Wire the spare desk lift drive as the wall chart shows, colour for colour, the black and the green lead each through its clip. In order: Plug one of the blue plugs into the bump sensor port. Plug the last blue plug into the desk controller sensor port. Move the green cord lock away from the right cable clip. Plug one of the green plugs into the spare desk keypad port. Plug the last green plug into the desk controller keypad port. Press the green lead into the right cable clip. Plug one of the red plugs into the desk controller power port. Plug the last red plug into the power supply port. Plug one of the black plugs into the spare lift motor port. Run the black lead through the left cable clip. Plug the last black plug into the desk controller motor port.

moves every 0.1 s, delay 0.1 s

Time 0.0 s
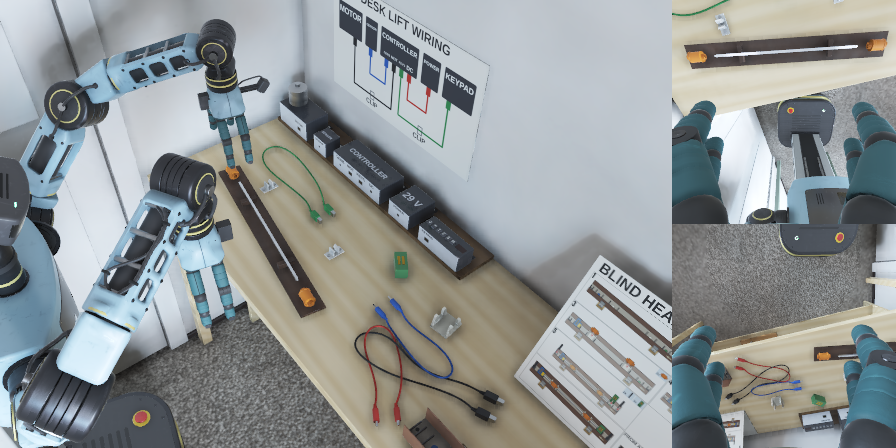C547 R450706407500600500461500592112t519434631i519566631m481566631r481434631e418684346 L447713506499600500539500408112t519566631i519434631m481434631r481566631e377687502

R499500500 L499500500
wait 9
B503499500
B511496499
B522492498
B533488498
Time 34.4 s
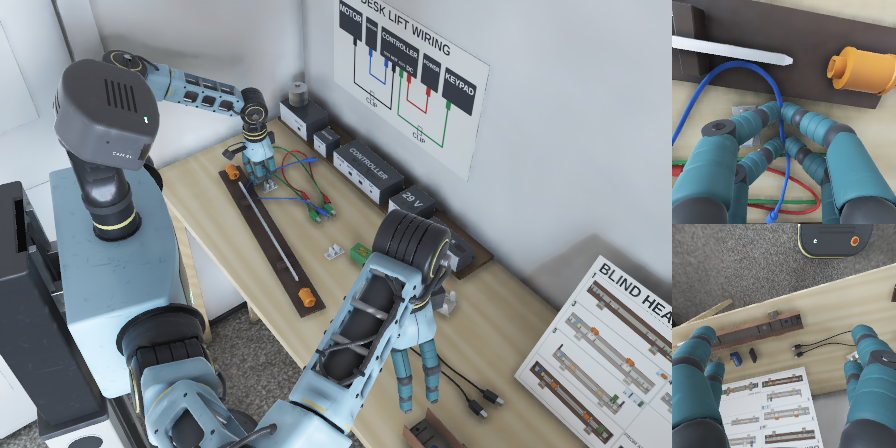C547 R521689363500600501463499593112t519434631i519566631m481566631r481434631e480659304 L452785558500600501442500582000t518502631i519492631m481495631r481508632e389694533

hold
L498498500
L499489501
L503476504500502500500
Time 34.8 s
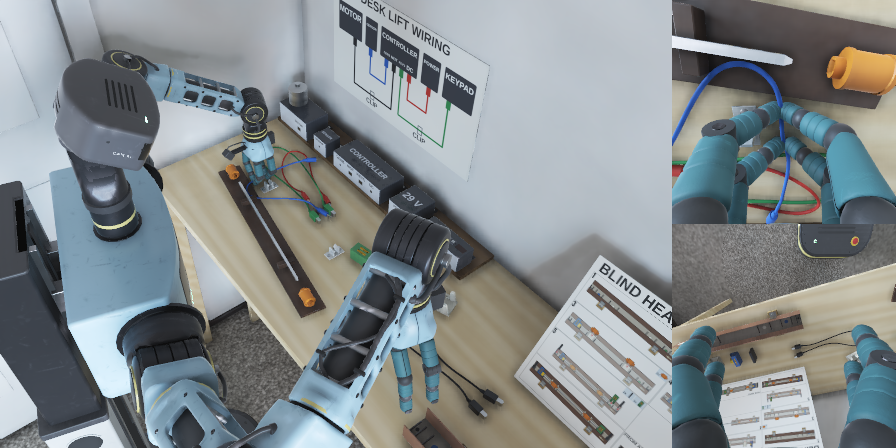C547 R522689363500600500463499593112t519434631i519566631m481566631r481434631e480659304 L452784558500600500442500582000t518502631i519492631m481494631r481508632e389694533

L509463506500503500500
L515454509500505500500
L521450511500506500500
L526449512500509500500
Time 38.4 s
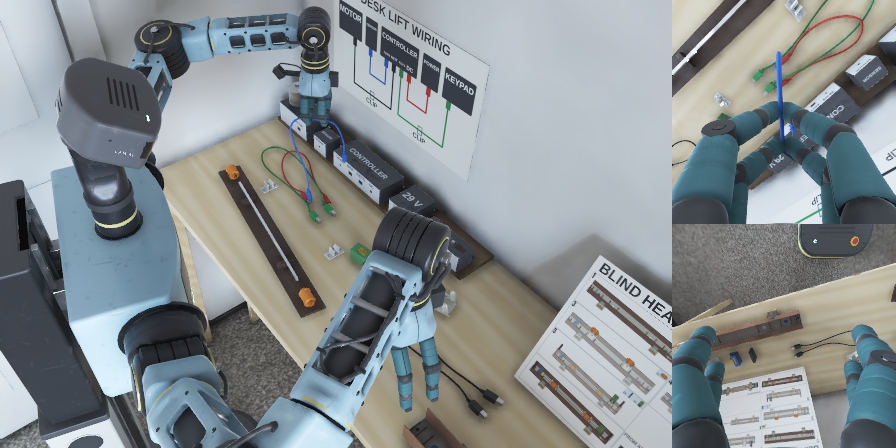C547 R522689363500600500463500593112t519434631i519566631m481566631r481434631e480659304 L490724539500600500517500598000t518502631i519492631m481494631r481507632e414677532

hold
hold
hold
hold
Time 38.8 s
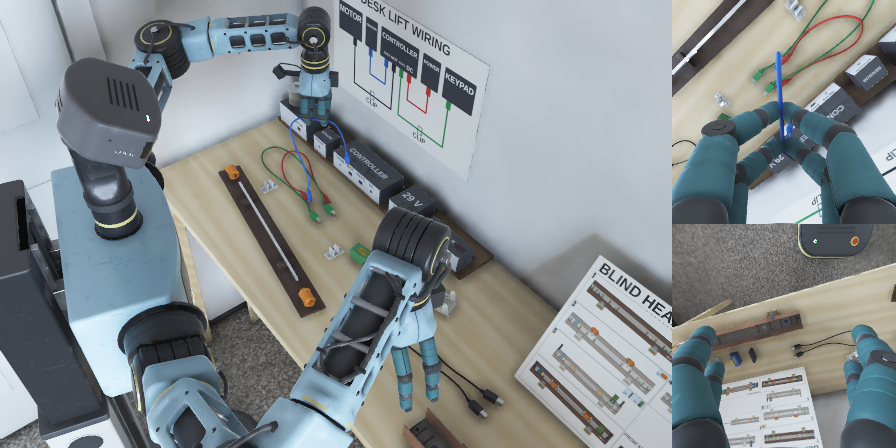C547 R522689363500600500463500593112t519434631i519566631m481566631r481434631e480659304 L490724539500600500517500598000t518502631i519492631m481494631r481507632e414677532

hold
hold
hold
hold
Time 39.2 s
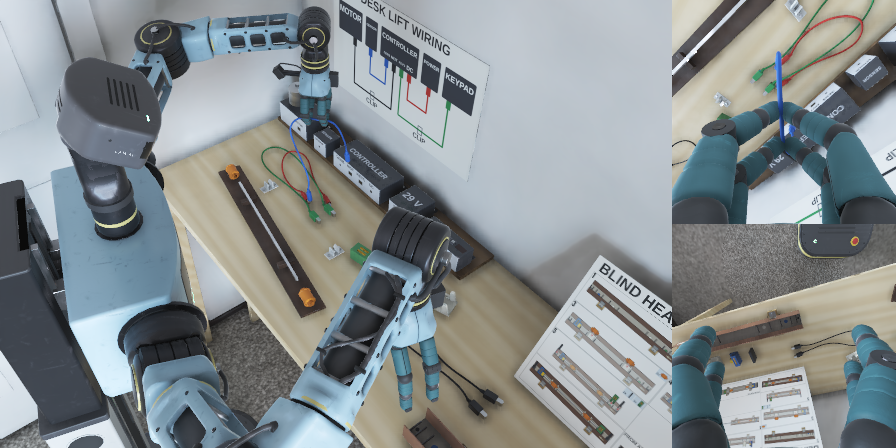C547 R522689363500600500463500593112t519434631i519566631m481566631r481434631e480659304 L490724539500600500517500598000t518502631i519492631m481494631r481507632e414677532

hold
hold
hold
hold
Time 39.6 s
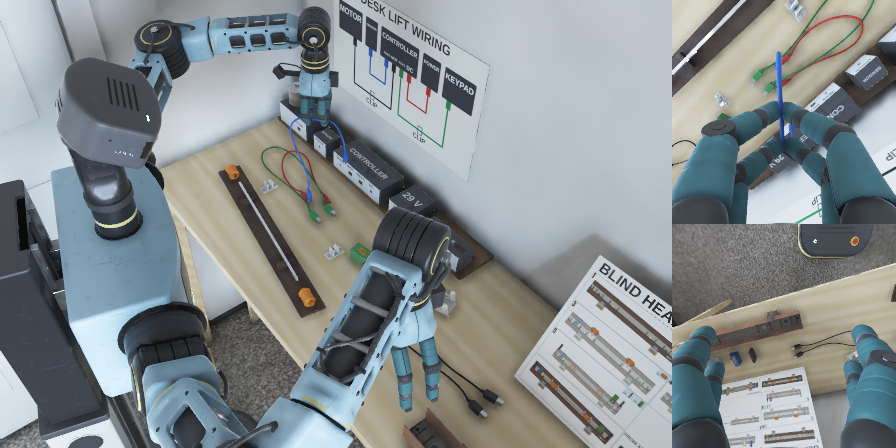C547 R522689363500600500463500593112t519434631i519566631m481566631r481434631e480659304 L490724539500600500517500598000t518502631i519492631m481494631r481507632e414677532

hold
hold
hold
hold
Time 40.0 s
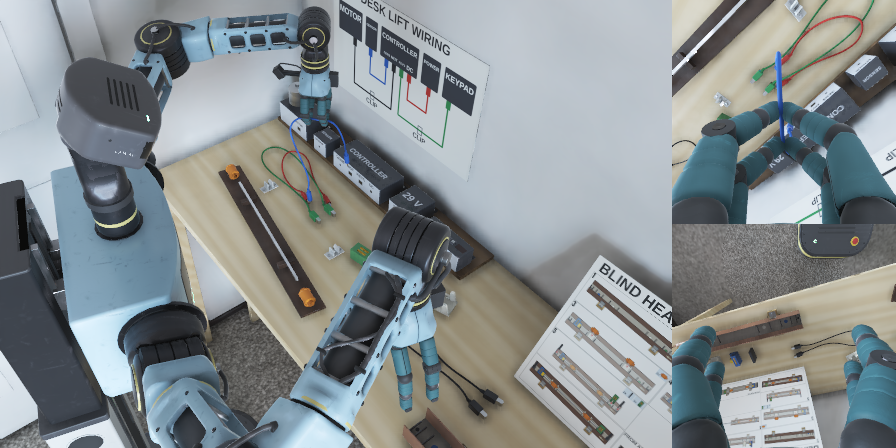C547 R522689363500600500463500593112t519434631i519566631m481566631r481434631e480659304 L490724539500600500517500598000t518502631i519492631m481494631r481507632e414677532

hold
hold
L505497492500503500500
L513494483500506500500
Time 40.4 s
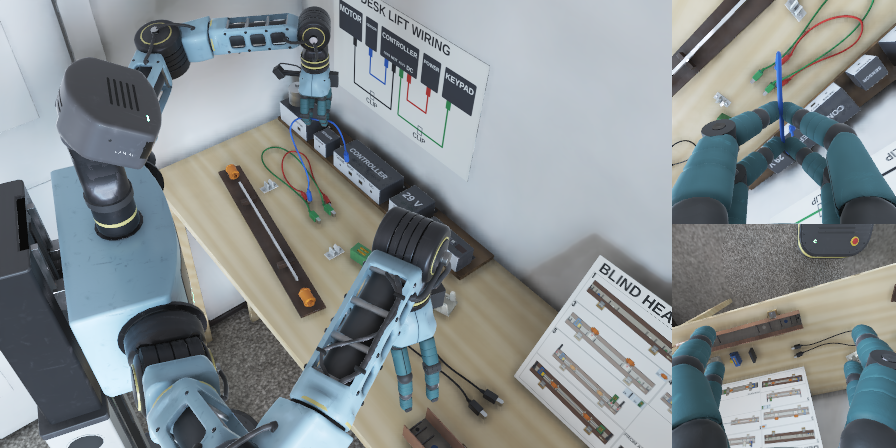C547 R522689363500600500463500593112t519434631i519566631m481566631r481434631e480659304 L490724539500600500517500598000t518502631i519492631m481494631r481507632e414677532

L523490472500511500500
L531487463500514500500
L536485457500517500500
L538484454500518499500
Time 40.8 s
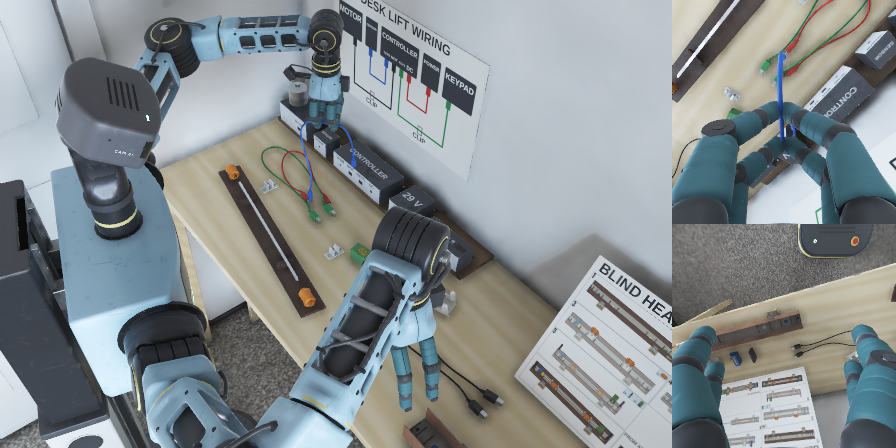C547 R522689364500600500463500593112t519434631i519566631m481566631r481434631e480659304 L497722531499600500528500596000t518502631i519492631m481494631r481507632e420675531

L537486452500518499500
L536488451499517499500e540488479
L535491450499517500500
L534494449499516499500
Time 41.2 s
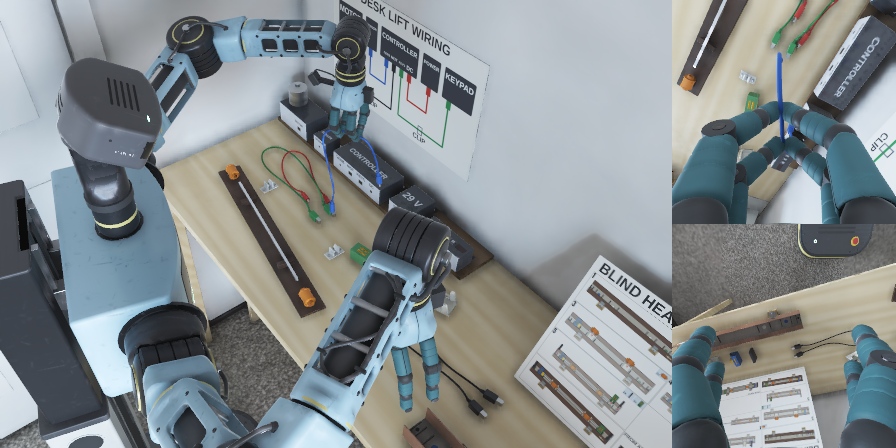C547 R522689363500600500463500593112t519434631i519566631m481566631r481434631e480659304 L508718519500600500544500590000t518502631i519492631m481494631r481507632e432672526

L531498447500515499500
L529501446500514499500
L528504445500513499500
L527505445500513499500
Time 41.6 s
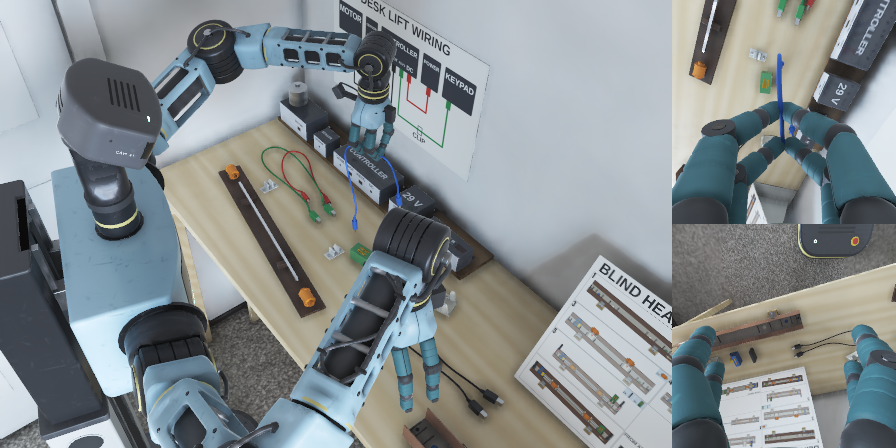C547 R522689363500600500463500593112t519434631i519566631m481566631r481434631e480659304 L518717503500600500558500581000t518502631i519492631m481494631r481507632e444669518

L527505445500513499500
L527506445500513500500
L527507445499513500500
L526511448499513499500
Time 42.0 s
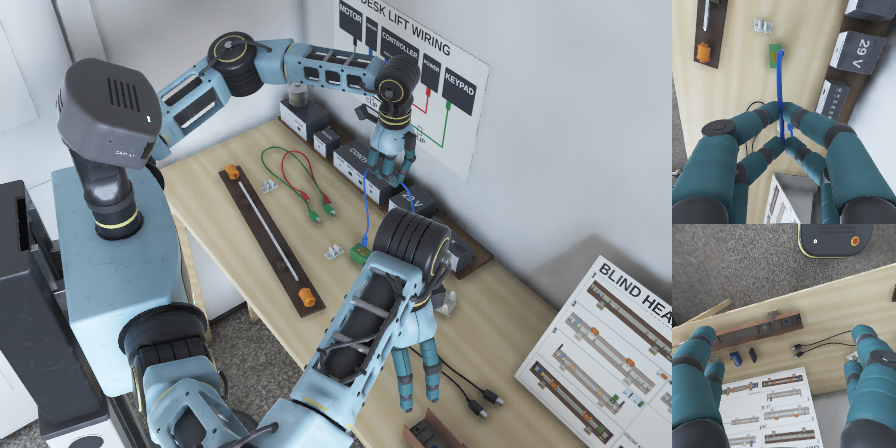C547 R522689363500600500463500593112t519434631i519566631m481566631r481434631e480659304 L527718486499600501569500572000t518502631i519492631m481494631r481507632e454670508

L520524463499511499500
L512536482500509499500
L502546505500506499500
L494549522
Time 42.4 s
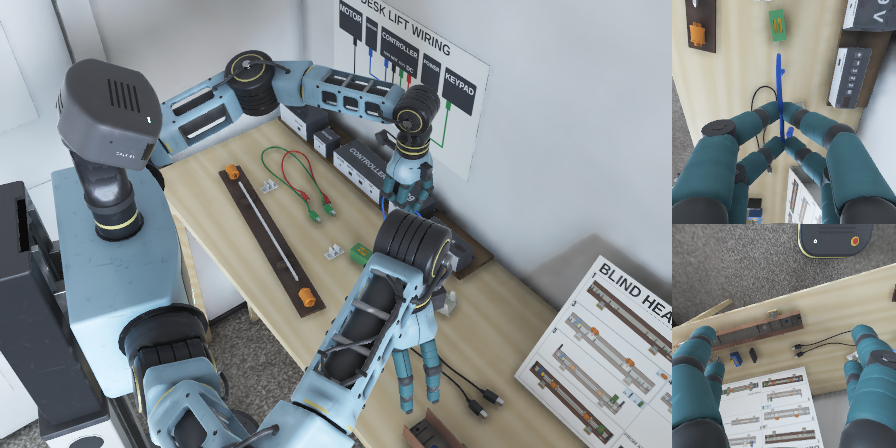C547 R522689363500600500463499593112t519434631i519566631m481566631r481434631e480659304 L535726472499600500578501562000t518502631i519492631m481494631r481507632e463673498

L489549532e490518524
L487548536e488516524
L487547539
L487545541
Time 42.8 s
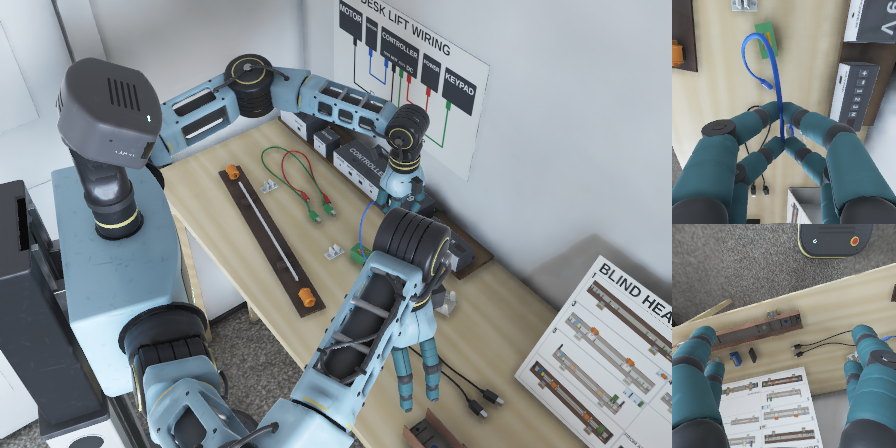C547 R522689363500600500463499593112t519434631i519566631m481566631r481434631e480659304 L533742481500600500580500561000t518502631i519492631m481494631r481507632e460679504

L487543543
L486541544
L485540544
L484539543
